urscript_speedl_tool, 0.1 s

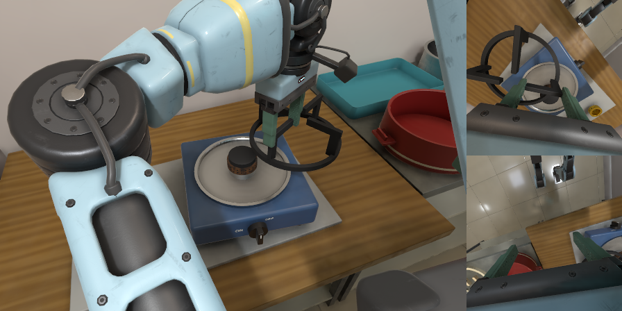R 349 281 286, 0 100 0, -97 0 -24, 110. L 78 338 424, -1 100 -1, -65 -2 -76, 68. Base. Camera 1351, -2 69 73, 100 3 0

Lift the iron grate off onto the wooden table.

speedl(in_tool([0.000, 0.000, 0.000, 0.00, 0.00, 0.00]), a=5) # right
rq_move(0) # right
speedl(in_tool([0.116, -0.189, 0.069, 0.07, 0.03, 0.23]), a=5) # left
rq_move(120) # left
set_base([0.000, 0.000, 0.00])
